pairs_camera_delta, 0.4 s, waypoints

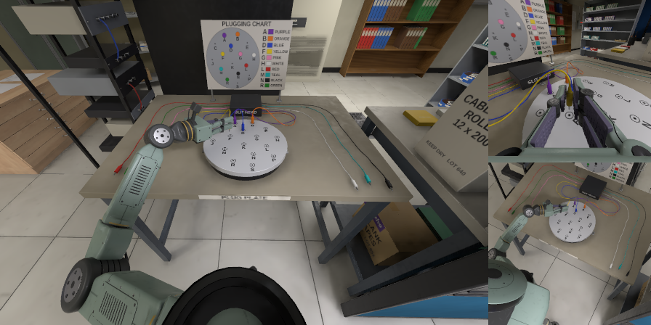R -64 -149 660, 73 -32 61, 67 51 -54, 11. Base. Camera 1302, 0 -70 -71

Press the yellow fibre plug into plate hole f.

position x=+2 y=+5 z=+8 rotation rx=+0.0 ry=+0.1 rz=-0.1 grip=-11
